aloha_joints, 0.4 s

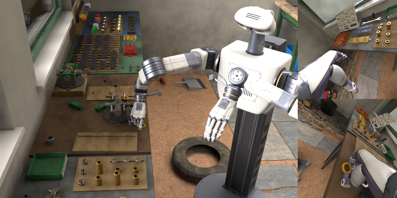R joints 97 12 132 114 -67 -84 -167, 348 -435 -3, 0 0 -100, 83 56 0, 19, tips 16 23 107, 17 70 107, 6 44 64, -10 41 58, -21 40 52. L joints 102 35 -80 123 70 -97 85, 476 73 302, 0 0 -100, -100 0 0, 96, tips 15 12 123, 21 -106 124, 4 -106 125, -13 -107 122, -28 -104 102. Torso joints 682. Base. Camera 1435 559 1085, -64 -56 -52, -66 75 1
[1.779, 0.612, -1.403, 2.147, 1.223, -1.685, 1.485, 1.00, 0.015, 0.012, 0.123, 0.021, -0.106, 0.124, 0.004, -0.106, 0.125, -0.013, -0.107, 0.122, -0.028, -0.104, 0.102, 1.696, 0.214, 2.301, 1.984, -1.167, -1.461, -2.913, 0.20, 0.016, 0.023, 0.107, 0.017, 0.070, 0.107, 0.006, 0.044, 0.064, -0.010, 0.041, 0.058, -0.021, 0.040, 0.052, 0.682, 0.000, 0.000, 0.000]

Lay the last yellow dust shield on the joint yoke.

[1.781, 0.611, -1.403, 2.145, 1.225, -1.686, 1.484, 1.00, 0.015, 0.012, 0.123, 0.021, -0.106, 0.124, 0.004, -0.106, 0.125, -0.013, -0.107, 0.122, -0.028, -0.104, 0.102, 1.791, 0.191, 2.183, 1.986, -1.317, -1.514, -2.884, 0.04, 0.017, 0.038, 0.101, 0.019, 0.055, 0.101, 0.006, 0.045, 0.063, -0.010, 0.042, 0.056, -0.021, 0.041, 0.051, 0.681, 0.000, 0.000, 0.000]
